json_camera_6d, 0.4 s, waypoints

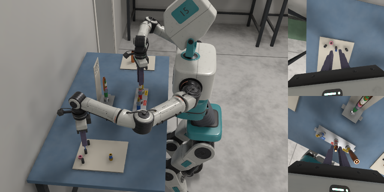R -22 -85 1707, -1 79 62, -29 -59 75, 21. L -293 221 1438, -1 78 62, -24 -60 76, 24. Base. Camera 2008, 1 -78 -62
{"right": {"position": [-0.022, -0.085, 1.707], "rotation": [-0.958, 0.170, -0.229, -0.285, -0.594, 0.752], "gripper": 0.021}, "left": {"position": [-0.293, 0.221, 1.438], "rotation": [-0.971, 0.139, -0.195, -0.239, -0.604, 0.760], "gripper": 0.024}, "base": [0.000, 0.000, 0.000]}

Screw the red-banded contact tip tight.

{"right": {"position": [-0.021, -0.085, 1.706], "rotation": [-0.614, 0.486, -0.622, -0.789, -0.390, 0.475], "gripper": 0.000}, "left": {"position": [-0.293, 0.222, 1.438], "rotation": [-0.971, 0.139, -0.195, -0.239, -0.604, 0.760], "gripper": 0.024}, "base": [0.000, 0.000, 0.000]}
